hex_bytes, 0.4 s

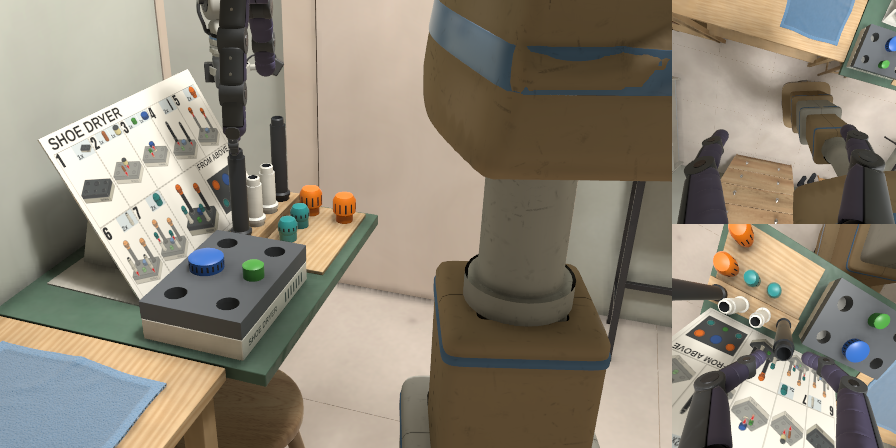R -173 451 1203, 0 100 0, 8 0 -100, 41, tips 0 -29 146, 0 28 147. L -64 164 552, 0 100 0, 6 0 100, 126, tips 0 75 146, 0 -74 147. Base. Camera 666, 0 45 89, 100 1 0

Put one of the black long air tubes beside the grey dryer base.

8007FF967800800800ACD800800800800800800800800800800800800000800800800800800800800800800
